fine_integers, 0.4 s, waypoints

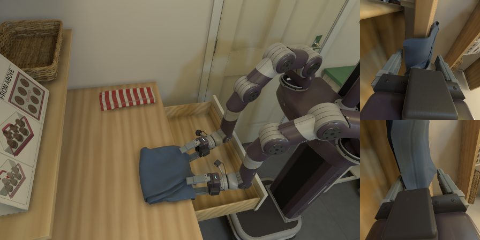R 575 -91 851, 96 24 -18, 17 4 98, 87. L 583 58 837, 97 -16 -19, 18 -4 98, 87. Base. Camera 813 518 1755, -22 -66 -72, -97 24 7
57541,-9082,85061,12026,15292,12837,8708,58346,5808,83701,14321,12077,10071,8684,0,0,0

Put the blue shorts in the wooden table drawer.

57750,-9004,86462,12211,15559,12613,8704,58514,5773,85461,14673,12342,9879,8685,16,-2,0
